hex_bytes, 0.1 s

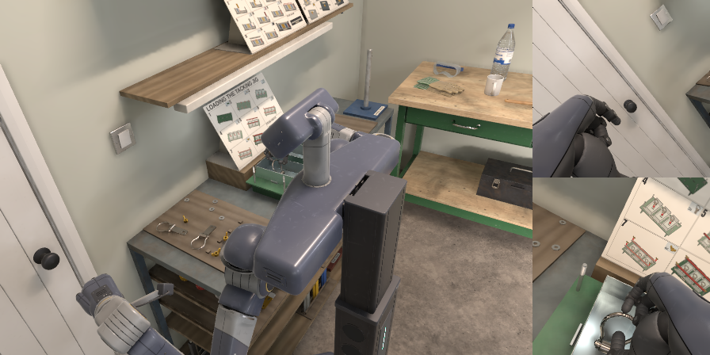R -28 903 1399, -13 98 -18, -80 0 60, 15, tips 16 25 106, 18 67 108, 6 44 68, -10 40 59, -22 40 54. L -411 726 593, -31 88 37, 57 48 -67, 51, tips 15 -2 124, 14 -92 125, 6 -44 74, -10 -40 66, -21 -39 59. Base. Camera 1038, -4 57 82, 100 7 0

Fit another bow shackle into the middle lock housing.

800800800800800800D8480080080080080080080080081480080B82E7F580681A800800800800800800778800800800800800800800800800800800800800800800800800800
